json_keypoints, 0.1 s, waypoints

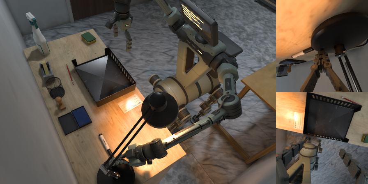R 536 -141 1080, 0 0 -100, 0 -100 0, 116. L 831 312 862, 64 -35 -69, 43 90 -6, 0. Camera 929 549 1762, -36 -46 -81, -85 53 8
{"right": {"points": [535.7, -140.8, 1200.3, 536.0, -72.7, 1080.4, 536.1, -208.7, 1080.2]}, "left": {"points": [754.5, 354.2, 944.3, 835.2, 320.9, 861.4, 826.5, 303.0, 862.5]}}

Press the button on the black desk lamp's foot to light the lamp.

{"right": {"points": [537.2, -140.7, 1199.3, 537.3, -72.6, 1079.3, 537.3, -208.6, 1079.3]}, "left": {"points": [755.3, 354.0, 939.0, 835.3, 321.0, 855.2, 826.5, 302.8, 856.4]}}
